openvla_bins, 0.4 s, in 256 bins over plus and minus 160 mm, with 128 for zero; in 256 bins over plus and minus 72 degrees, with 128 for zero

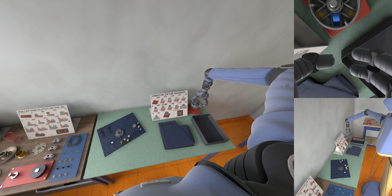R 544 76 1054, -5 81 58, 83 36 -43, 26, tips 0 -25 159, 15 24 160, -15 23 160. Base. Camera 1734, 0 -72 -69

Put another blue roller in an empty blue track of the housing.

90 170 79 130 121 122 44 128 128 128 128 128 128 128 128 128 128 128 128
